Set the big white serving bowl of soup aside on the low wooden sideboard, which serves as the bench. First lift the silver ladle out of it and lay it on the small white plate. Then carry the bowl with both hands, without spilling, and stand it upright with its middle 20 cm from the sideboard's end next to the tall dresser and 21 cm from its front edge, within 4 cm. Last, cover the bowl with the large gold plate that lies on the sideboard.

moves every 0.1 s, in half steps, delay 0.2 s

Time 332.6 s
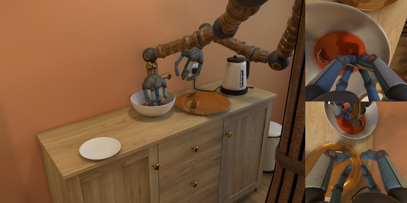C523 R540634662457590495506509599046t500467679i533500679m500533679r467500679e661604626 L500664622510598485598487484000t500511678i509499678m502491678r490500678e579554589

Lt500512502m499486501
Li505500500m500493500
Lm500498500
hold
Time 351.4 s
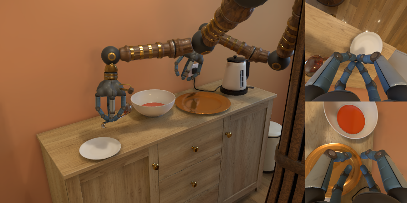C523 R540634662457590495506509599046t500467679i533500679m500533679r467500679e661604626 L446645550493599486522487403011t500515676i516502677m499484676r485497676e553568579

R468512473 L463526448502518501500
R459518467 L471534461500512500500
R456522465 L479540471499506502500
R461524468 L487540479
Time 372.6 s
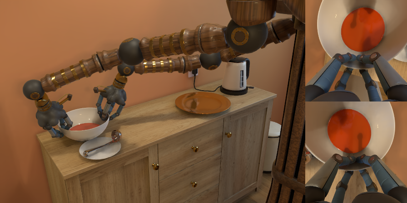C523 R434661587456590497515510598015t500485677i513501677m497520678r486503678e569593603 L389661552513590542599489491014t500514677i514500678m497481678r485498678e479566541

Rt500487501i515500502m503517501r484498501 Lt500513501i517500500m503482500r486501500
R504498501r489499501 Li511500501m501489501r490501501
Rm500504501r496500501 Li504500501m500498501
Rm500497500 Lm500504501
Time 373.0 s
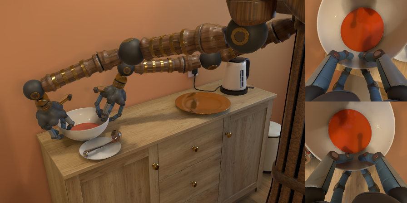C523 R434661587456590497515510598038t500473678i525501678m500531678r475500678e569593603 L389661552513590542599490491037t500526678i527499678m500470678r475500678e479566541

Rt500501500i500499500m500494500 Li499501500m500505500
Rm500494500 Lt500500501m500504500
hold
R507494500503500499500 L502492497501500503500
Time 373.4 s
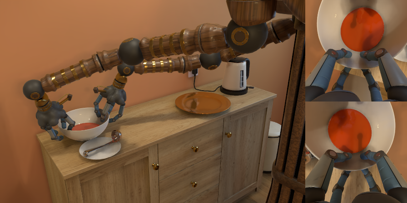C523 R434661587456590498515510598045t500470679i530501679m500534678r470500679e568593603 L389661552513590542599490491042t500530678i531499679m500468679r471500679e479566541

R511488502 L502488494499500504500
R515476503503500499500 L501476488
R521464502 L500462486
R524448500 L501448484
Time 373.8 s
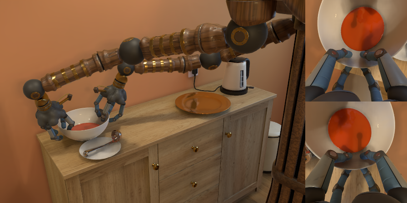C523 R434660587457590499515509598040t500471678i530500679m500530679r471500679e569593604 L389660551512590542599491491040t500530679i530500679m500470679r471500679e479566542

R528440502 L506440487500502500500
R536442508498502499500 L517442500500504500500e501470513
R548452516497504501500e524510539 L531452514498504499500
R564466524497506501500e538522543 L548466533498506499500
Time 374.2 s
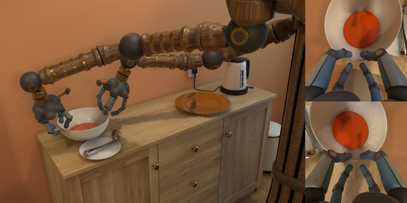C523 R439650588457590500515508599040t500471678i530500679m500530679r471500679e572595610 L388650548511590542599492491040t500530679i530500679m500470679r471500679e480561544

R576480530497508501500t500502500i497500500m500498500r503500500e547534542 L562478547498508496500t500497500i498500500m500502500r502500500
R586492534497508501500t500504500i495500500m500496500r505500500 L573492557498510496500t500494500i495500500m500505500r504500500
R593502537496508499500t500504500i495500500m500496500 L579500561498510496500
R595506538496510499500t500504500i495500500m500495500r505500500 L581504563498512496500t500496500i495500500m500505500r505500500
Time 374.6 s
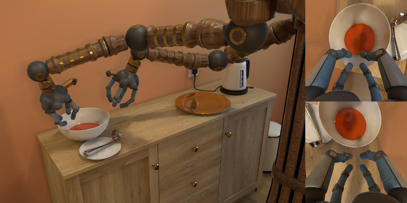C523 R452642593456590500520510598039t500471678i529500679m500530679r471500679e582601620 L398642555514590541599491487039t500529679i530500679m500471679r471500679e486555556

R595506538497510498500t500501500i498500500m500499500r502500500e571548527 L581504563498512496500t500498499i498500499m500502499r502500499e554506552
R597506539497510498500t500504498i493500497m500493497r507500497e573544524 L581504563498510496500t500494498i493500497m500507497r507500497e555502550
R595506541496510499500t500501500i499500500m500498500r501500500e576546516 L582504564498510496500t500499499i499500499m500501499r501500499e558502547
R595506541497510501500t500502499i496500498m500496498r504500498e578548507 L582504564496512495500t500497498i495500498m500505498r505500498e558504542
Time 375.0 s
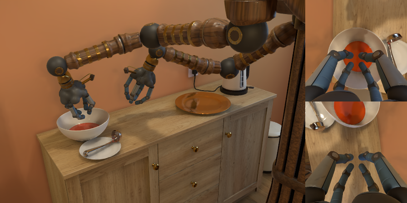C523 R472643601455589501526513596030t500476679i524500679m500525679r476500679e599615627 L416643569519590538597488479028t500524679i525500679m500476679r475500679e500556570

R597506539498510499500t500504498i492500496m500493497r508500496e577546502 L581504565496512495500t500495498i493500497m500507497r507500497e558506540
R595508538497510498500t500508496i488500494m500489494r512500494e577544494 L580504564498510496500t500494497i492500496m500508496r508500496e560504536
R594506540496510499500t500506498i491500496m500492496r509500496e577542487 L581504563498510496500e561504535
R597506539496510499500t500503499i496500498m500496498r504500498e577542483 L581504563498512496500t500506503i506500504m500493504r494500504e561502532
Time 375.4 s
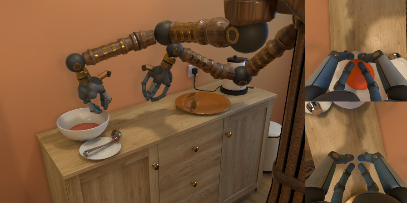C523 R493644610454589502533515593022t500478677i519500677m500520677r481500677e618626628 L434645583525591534595485471019t500519677i519500676m500481676r481500676e516556582

R598508538497510498500t500493504i511500506m500509506r489500506e575540476 L581504563499512494500i508500505e558502528
R597508539497510498500t500493504e571538466 L581504563499510494500e561502525
R595508538497510498500e567536459 L581504563498510496500r497500502e562502523
R595506538498510499500m500503501e564534452 L580504564498512496500e560502519
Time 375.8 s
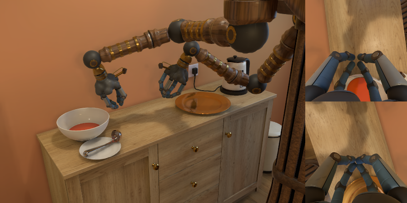C523 R514645619453588503540519590013t500483676i513500674m500515674r487500674e636637623 L452646597530590531591482464021t500521678i520500677m500480677r480500677e531556590

R595506538498510499500e558532443 L578504563498512496500e556500517
R595508538497510498500r499500500e550530435 L579504561499510497500e556500514
R595508538497510498500e538528427 L579506561499510497500e554500513
R595508538497510498500e527524422 L579506561498510496500e551502511
